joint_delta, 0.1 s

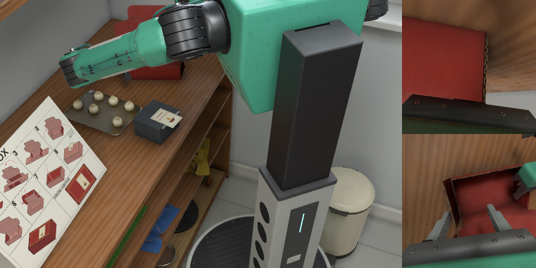R joints 65 3 -83 64 67 -71 81, 649 96 939, 8 19 -98, 35 91 21, 73. L joints 49 38 -79 70 41 -23 30, 746 262 847, 66 -25 -71, 36 93 1, 6. Torso joints 805. Base. Camera -883 567 1999, 68 -25 -69, -35 -94 -1

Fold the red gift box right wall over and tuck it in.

R505536496552501458517460 L486492510488476514511501 B500500500
